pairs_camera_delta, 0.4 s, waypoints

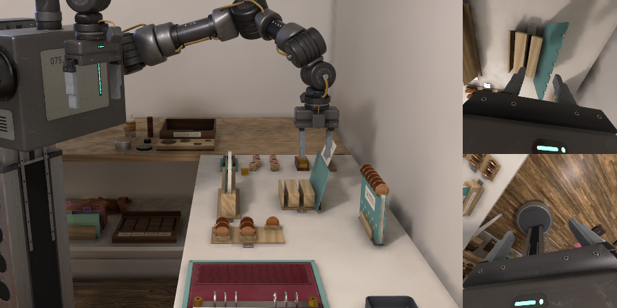R -283 -118 1218, 0 96 28, -53 24 -82, 110. L 222 -4 1548, 1 96 28, 100 -1 0, 56. Camera 570, 0 -96 -28

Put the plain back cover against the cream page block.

R: position x=+1 y=+0 z=+0 | L: position x=+0 y=+11 z=+3 rotation rx=+0.0 ry=+0.0 rz=+0.1
